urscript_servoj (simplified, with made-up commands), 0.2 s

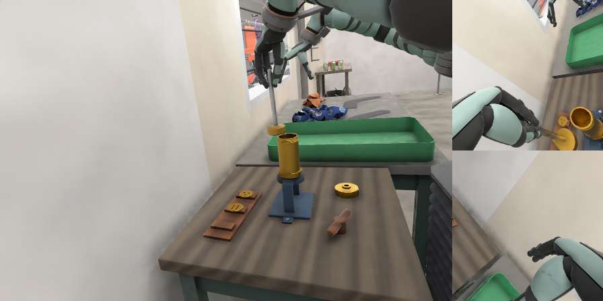R joints 108 91 -68 113 112 -91 78, 540 -278 294, 0 0 -100, 100 0 0, 81, tips 13 -10 103, 18 89 104, 3 90 105. L joints 114 62 -64 97 121 -86 48, 558 77 328, 0 0 -100, -74 67 0, 1, tips 13 -32 105, 18 -44 105, 4 -47 106. Torso joints 150. Camera 459 694 391, 32 -89 -31, -95 -29 -14
right: servoj([1.8927, 1.5809, -1.1953, 1.9791, 1.9595, -1.5946, 1.3650])
right: rq_move(0)
right: set_thumb([0.013, -0.010, 0.103])
right: set_index([0.018, 0.089, 0.104])
right: set_middle([0.003, 0.090, 0.105])
left: servoj([1.9924, 1.0800, -1.1247, 1.6862, 2.1182, -1.4967, 0.8343])
left: rq_move(253)
left: set_thumb([0.013, -0.032, 0.105])
left: set_index([0.018, -0.044, 0.105])
left: set_middle([0.004, -0.047, 0.106])
set_torso([0.150])

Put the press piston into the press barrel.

left: servoj([2.0762, 1.0121, -1.1971, 1.7175, 2.0452, -1.5131, 1.0886])
left: rq_move(254)
left: set_thumb([0.013, -0.041, 0.102])
left: set_index([0.018, -0.040, 0.103])
left: set_middle([0.004, -0.041, 0.103])
